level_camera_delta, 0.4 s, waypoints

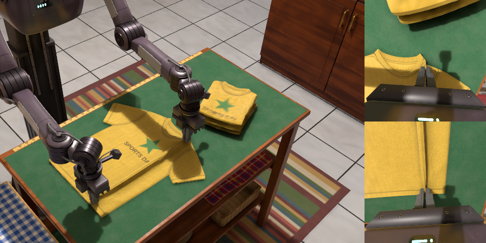R -206 1094 795, 0 100 0, 70 0 -72, 3. L 78 1094 1068, 0 100 0, 70 0 -72, 3. Base. Camera 1121, 4 69 72, 100 -6 0

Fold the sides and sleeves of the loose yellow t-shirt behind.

R500458498497500498497 L501458500497500497497 B500500500
